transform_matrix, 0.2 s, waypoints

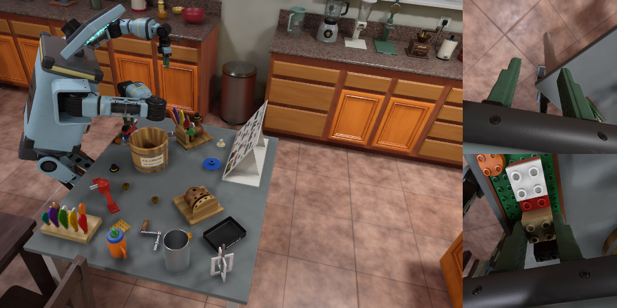R 290 -32 101, -6 -7 -100, 78 -63 0, 31. L 597 251 284, 0 0 -100, -1 -100 0, 44. Base. Camera 73 -1683 1202, 37 69 -63, 90 -42 7
right matrix: 0.628 0.776 -0.059 0.290 0.773 -0.631 -0.074 -0.032 -0.095 0.000 -0.996 0.101; gripper: 0.031
left matrix: 1.000 -0.013 -0.002 0.597 -0.013 -1.000 0.003 0.251 -0.002 -0.003 -1.000 0.284; gripper: 0.044
base: 0.000 0.000 0.000

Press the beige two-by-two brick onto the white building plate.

right matrix: 0.628 0.776 -0.062 0.290 0.773 -0.631 -0.069 -0.033 -0.093 -0.005 -0.996 0.088; gripper: 0.021
left matrix: 1.000 -0.014 -0.003 0.599 -0.014 -1.000 0.003 0.251 -0.003 -0.003 -1.000 0.284
